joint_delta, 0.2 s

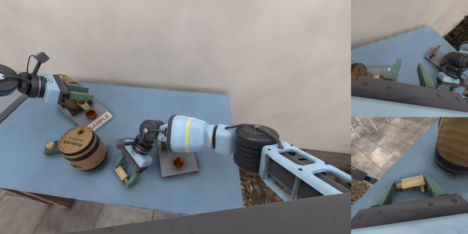R joints 80 1 -90 63 -70 58 -80, 395 156 16, -42 61 -67, 82 57 1, 75. L joints 80 51 -53 84 -78 56 -40, 624 252 220, 39 -68 -62, -85 -53 4, 44. Torso joints 445. Base. Camera 168 -9 594, 63 -8 -77, -12 -99 0

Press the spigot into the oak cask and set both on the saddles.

R500500500500500500500482
